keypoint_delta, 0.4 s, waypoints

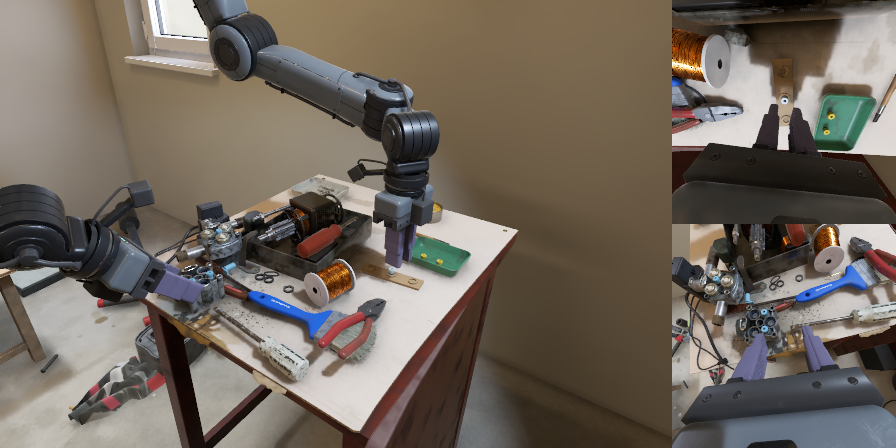R -218 360 495, 46 71 53, 76 0 -65, 50. L 111 389 619, 0 100 0, 70 0 72, 18. Base. Camera 440, 0 47 88, 100 -1 0

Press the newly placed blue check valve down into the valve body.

R504499505 L498505501500499501501499500 B500500500
